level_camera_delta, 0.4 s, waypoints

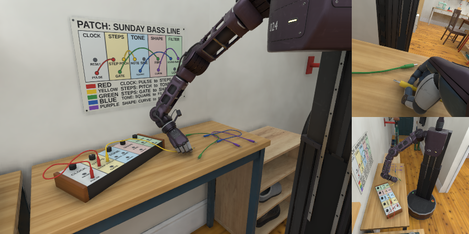R 49 372 750, 43 88 19, 40 0 -92, 0, tips 15 29 90, 16 45 91, 6 37 56, -8 34 51, -18 34 46. Base. Camera 378, 0 28 96, 100 2 0

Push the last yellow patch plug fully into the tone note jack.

R500456500500501500500t501504498i501496498m500500497r500500497l500500499 B500500500
